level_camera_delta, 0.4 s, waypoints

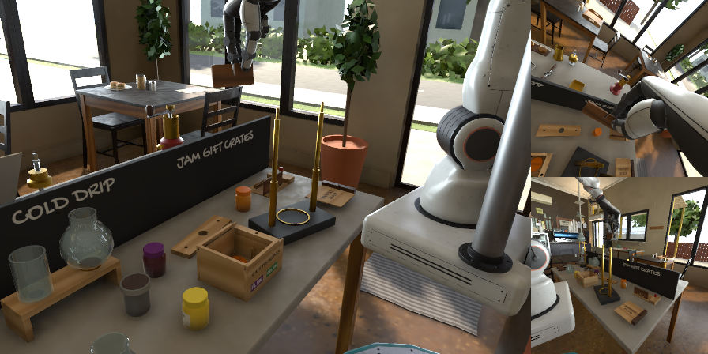R -48 106 948, -1 100 3, -63 -3 77, 0, tips 21 57 176, 33 76 178, 9 77 177, -14 61 80, -31 59 72. Base. Camera 1322, 1 38 92, 100 -4 0

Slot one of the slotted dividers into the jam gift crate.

R503607404498502499500t503524490i497487495m499490495r500500500l501500500 B500500500
